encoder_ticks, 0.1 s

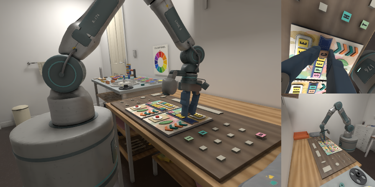R joints -2 33 114 -4 42 -103, 485 4 60, -15 -5 -99, -94 -30 16, 24. Torso joints 136. Camera 186 -606 319, 17 96 -23, 98 -19 -7
2026,2423,3348,2002,2521,879,24,136

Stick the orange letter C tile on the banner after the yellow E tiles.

2029,2427,3348,2007,2518,872,20,136
